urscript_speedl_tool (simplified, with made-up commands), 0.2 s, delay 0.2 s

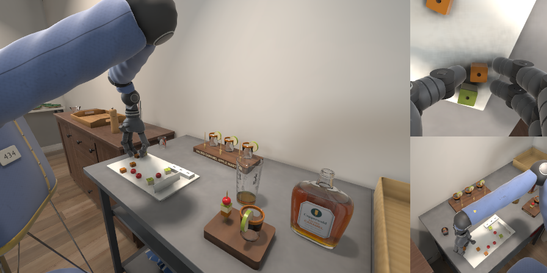R -327 365 835, 0 100 0, -92 0 39, 29, tips 0 -27 177, 15 25 178, -15 25 178. Base. Camera 401, 0 32 95, 100 -1 0

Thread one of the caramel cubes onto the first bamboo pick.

speedl(in_tool([0.000, 0.000, 0.000, 0.00, 0.00, 0.00]), a=5)
rq_move(222)
set_thumb([0.000, 0.027, -0.001])
set_index([0.000, -0.031, 0.000])
set_middle([0.000, -0.027, 0.000])
set_base([0.000, 0.000, 0.00])
